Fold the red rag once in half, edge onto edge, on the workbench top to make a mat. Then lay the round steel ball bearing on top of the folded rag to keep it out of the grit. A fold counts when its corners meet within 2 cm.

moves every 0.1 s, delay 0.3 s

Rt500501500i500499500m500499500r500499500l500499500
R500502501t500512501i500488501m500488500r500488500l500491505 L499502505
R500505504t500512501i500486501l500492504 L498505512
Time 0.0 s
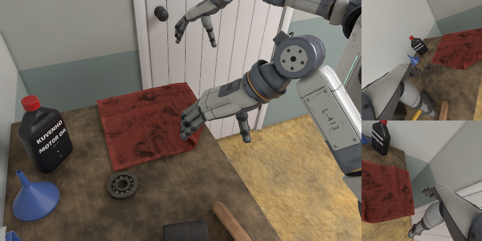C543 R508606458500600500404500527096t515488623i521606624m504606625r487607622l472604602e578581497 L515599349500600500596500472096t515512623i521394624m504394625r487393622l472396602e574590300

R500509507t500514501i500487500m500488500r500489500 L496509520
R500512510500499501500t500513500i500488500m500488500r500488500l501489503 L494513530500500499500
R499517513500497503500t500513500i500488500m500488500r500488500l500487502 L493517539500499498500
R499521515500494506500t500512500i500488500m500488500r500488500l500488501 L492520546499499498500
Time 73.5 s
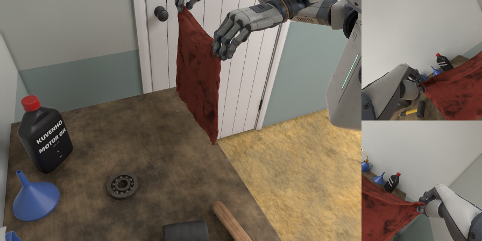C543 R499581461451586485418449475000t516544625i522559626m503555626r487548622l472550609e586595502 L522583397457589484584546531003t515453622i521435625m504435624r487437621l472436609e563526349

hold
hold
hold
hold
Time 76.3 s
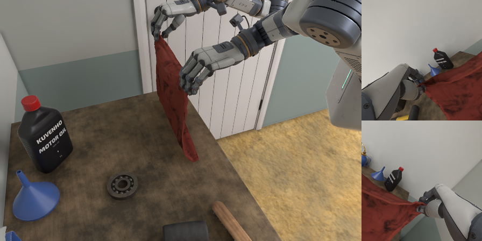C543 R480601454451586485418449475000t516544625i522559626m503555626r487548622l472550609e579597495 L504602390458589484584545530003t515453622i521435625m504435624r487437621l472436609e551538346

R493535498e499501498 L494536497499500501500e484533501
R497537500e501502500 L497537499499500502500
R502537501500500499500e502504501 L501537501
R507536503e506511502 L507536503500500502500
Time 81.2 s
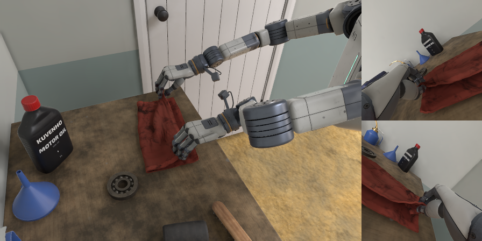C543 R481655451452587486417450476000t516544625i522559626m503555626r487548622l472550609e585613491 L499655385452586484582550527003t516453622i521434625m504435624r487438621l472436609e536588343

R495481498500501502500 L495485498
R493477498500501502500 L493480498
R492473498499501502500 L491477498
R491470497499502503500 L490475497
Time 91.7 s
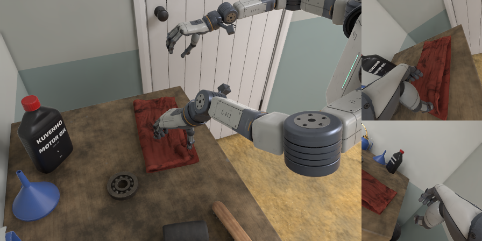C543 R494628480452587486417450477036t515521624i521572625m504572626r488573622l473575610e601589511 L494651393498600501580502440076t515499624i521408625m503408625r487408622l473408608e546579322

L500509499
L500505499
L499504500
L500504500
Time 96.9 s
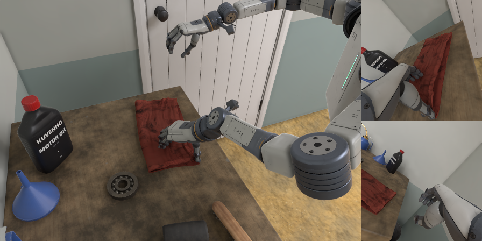C543 R494628480452587486417450477036t515521624i521572625m504572626r488573622l473575610e601589511 L498657390491599506581511443091t513514622i521408625m505407625r487408622l473407608e551586316

L497483499
L497489500
hold
hold
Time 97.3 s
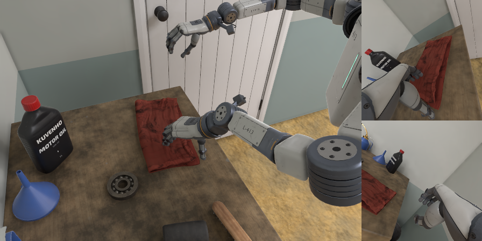C543 R494628480452587486417450477036t515521624i521572625m504572626r488573622l473575610e601589511 L501651387491599506582511443091t513514622i521408625m505407625r487408622l473407608e554583312

hold
Lt502490502i500510500m499510500r500511500l497498499
Lt503479504
Lt502477504i500509500m500509500l497497499
Lt502479502i500504500m500505500
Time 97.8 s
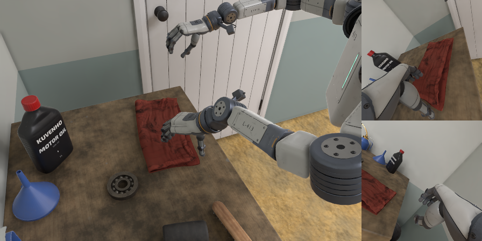C543 R494628480452587486417450477036t515521624i521572625m504572626r488573622l473575610e601589511 L500647387491599506581511443091t513514622i521408625m505407625r487408622l473407608e554582312

Lt502479501r500501500
Lt503479499m500501500l500499500
Lt503479498l500501500
hold
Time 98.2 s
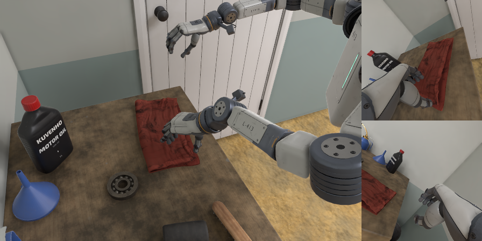C543 R494628480452587486417450477036t515521624i521572625m504572626r488573622l473575610e601589511 L500647387491599506581511443056t516489627i521419626m504418625r487418622l470406607e554582312

Ll501503501
Lt500497499l502506502
hold
hold
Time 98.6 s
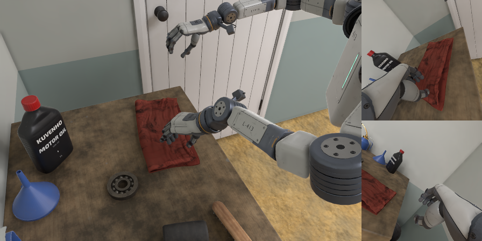C543 R494628480452587486417450477036t515521624i521572625m504572626r488573622l473575610e601589511 L500647387491599506581511443030t519464625i521419626m504420625r487419622l470406607e554582312

L503500500501498502500l500501500
L507500500502496505500
L510501500502493508500l500501500
L511503499503491510500l501502500
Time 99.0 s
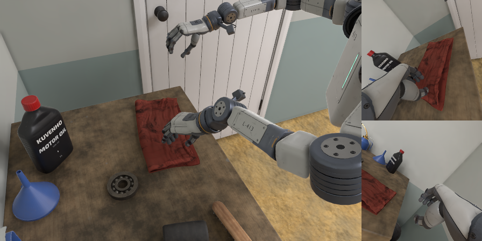C543 R494628480452587486417450477036t515521624i521572625m504572626r488573622l473575610e601589511 L500647387491599506581511443027t519461624i521419626m504420625r487419622l471412609e554582312

L510504498504490512500
L510504497505489513500l501502500
L510504497505489512500l500503500
L509505497504489512500
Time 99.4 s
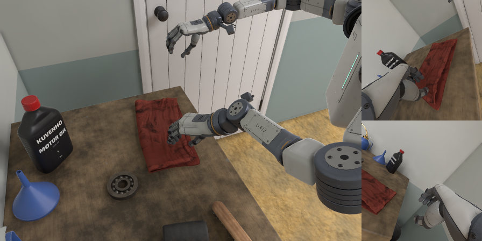C543 R494628480452587486417450477036t515521624i521572625m504572626r488573622l473575610e601589511 L504648387479597508585522452027t519461624i521419626m504420625r487419622l472413609e557585310

L508506498504489513500
L508507498505489513500e494517510
L508508497505489513500
L507509496504489512500
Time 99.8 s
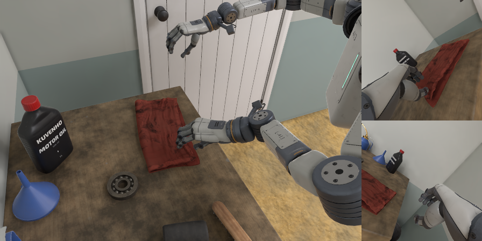C543 R494628480452587486417450477036t515521624i521572625m504572626r488573622l473575610e601589511 L507649386462592510586539467027t519461624i521419626m504420625r487419622l472416609e559592309

L506512496503491510500
L503513496502493508500
L501512496
L499510497500499501500
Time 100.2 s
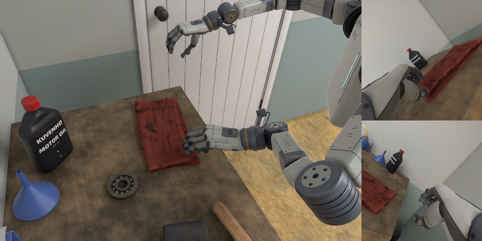C543 R494628480452587486417450477036t515521624i521572625m504572626r488573622l473575610e601589511 L510652385444582508581557485027t519461624i521419626m504420625r487419622l472417609e557601314

L499506498
L500502500500500500500
L500500500
hold
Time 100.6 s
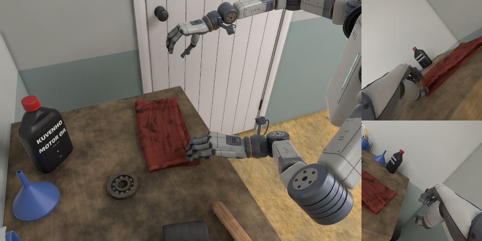C543 R494628480452587486417450477036t515521624i521572625m504572626r488573622l473575610e601589511 L510657383436576506576564493027t519461624i521419626m504420625r487419622l472417609e556606317

L500500499
L503498495
L506495490
L506496487
L505498487
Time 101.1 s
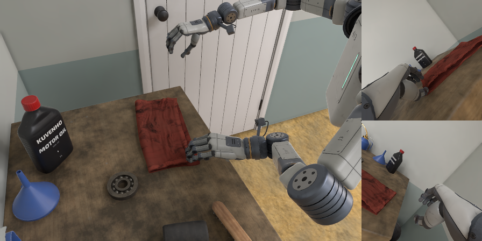C543 R494628480452587486417450477036t515521624i521572625m504572626r488573622l473575610e601589511 L510658382436576506576565493027t519461624i521419626m504420625r487419622l472417609e557606317

L503500492
L501500497
hold
hold
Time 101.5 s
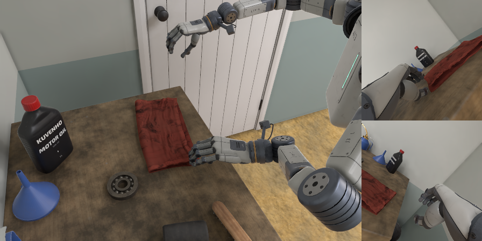C543 R494628480452587486417450477036t515521624i521572625m504572626r488573622l473575610e601589511 L513656377436576506576564493027t519461624i521419626m504420625r487419622l472417609e560604313

L499493500t497512501i500508500m500508500r500508500l500507500
L497485500t496517500
L492478498500500499500l501506500
L485474495500500497500
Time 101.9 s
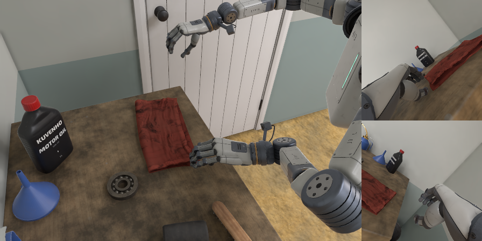C543 R494628480452587486417450477036t515521624i521572625m504572626r488573622l473575610e601589511 L513656377436576506576564493027t519461624i521419626m504420625r487419622l472417609e560603312

L474473492500499492500
L465474490500498488500t500501500e501472492
L462479489499498485500
L461484488499498484500
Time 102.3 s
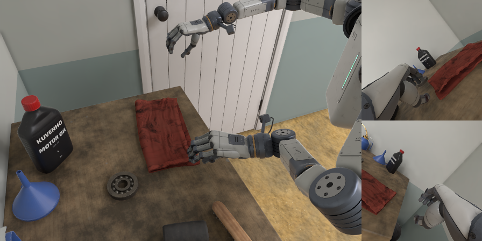C543 R494628480452587486417450477036t515521624i521572625m504572626r488573622l473575610e601589511 L509648376437578505577563493035t515477625i521427626m504427625r487426622l473425609e562598309

L463489489500498484500
L462492489500498484500
L463496490500498484500
L461497489500498484500
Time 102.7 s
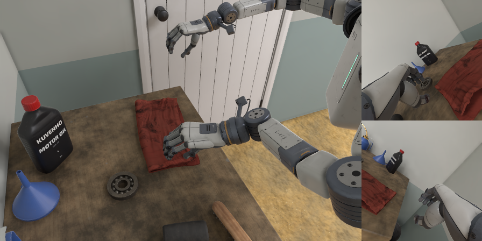C543 R494628480452587486417450477036t515521624i521572625m504572626r488573622l473575610e601589511 L494639371455589503589545494036t515478625i521427626m504428625r487427622l473425609e561588306

L460500489500498484500
L460503489500498484500
L463506489499498487500
L467509490499499490500
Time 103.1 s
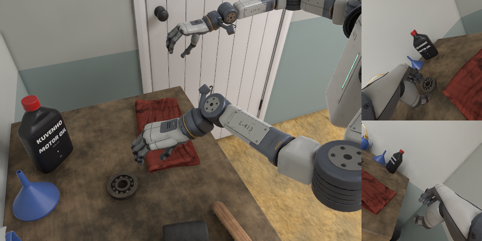C543 R494628480452587486417450477036t515521624i521572625m504572626r488573622l473575610e601589511 L479637367475597501597525497036t515478625i521427626m504428625r487427622l473425609e555584312

L477513493500499494500e484501524
L487514495
L494509496
L499504499499500500500
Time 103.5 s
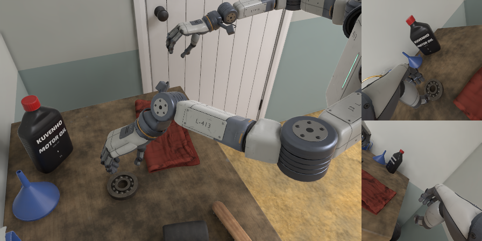C543 R494628480452587486417450477036t515521624i521572625m504572626r488573622l473575610e601589511 L461639362498600501600502499036t515478625i521427626m504428625r487427622l473425609e544583325

hold
hold
hold
hold
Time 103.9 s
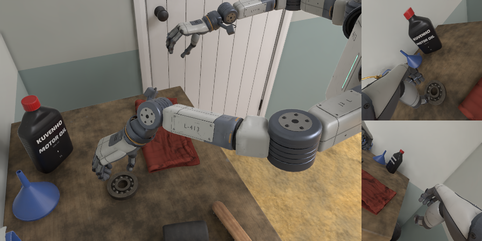C543 R494628480452587486417450476036t515521624i521572625m504572626r488573622l473575610e601589512 L458642361500600501600500500036t515478625i521427626m504428625r487427622l473425609e542584328

L500501499
hold
hold
hold
L500507499t500512500i500489500m500489500r500489500l500489500
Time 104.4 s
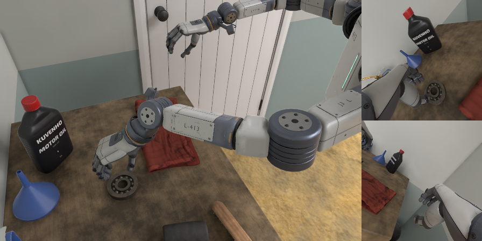C543 R494628480452587486417450477036t515521624i521572625m504572626r488573622l473575610e601589512 L458643361500600500600500500036t515478625i521427626m504428625r487427622l473425609e542584328

L500514499t500524500i500477500m500479500r500481500l500481498
L500521499t500529499i500475500m500472500r501479500l500478495
L500526499m500479500r500483499l500486495
L500527499r500489499l499491496
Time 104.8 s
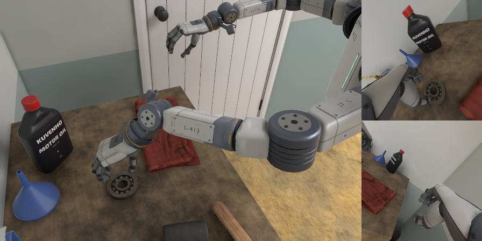C543 R494628480452587486417450477036t515521624i521572625m504572626r488573622l473575610e601589512 L458645360500600500600500500050t515485625i521420626m504421626r487420622l473418610e542584328

L500525499i500496499r500492499
L500519500t500501500
L500514500r500498500l500499499
L499507500
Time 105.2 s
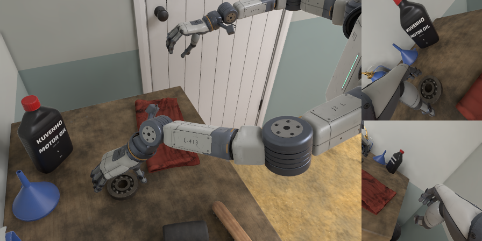C543 R494628480452587486417450477036t515521624i521572625m504572626r488573622l473575610e601589512 L458656360500600500600500500096t515510624i521399626m504396626r487398622l472399604e542589330

hold
L500500500
hold
Lt500493501i500506501m500504500r500505500l500505503
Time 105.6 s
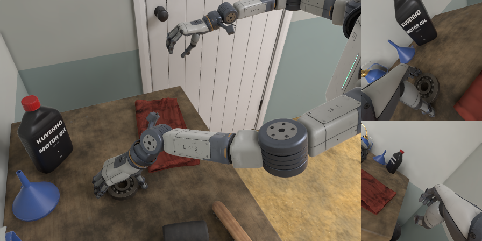C543 R494628480452587486417450477036t515521624i521572625m504572626r488573622l473575610e601589512 L458661360500600500600500500096t515510624i521396625m504396626r488395621l472400604e541592332

Li500507501
Lt500494500m500504499r500505500
Lt500496500i500503500m500504500r500505500l500502501
Lt500496500i500498500m500505500r500505500l500508502
Lt500495500m500505500r500505500l500509502
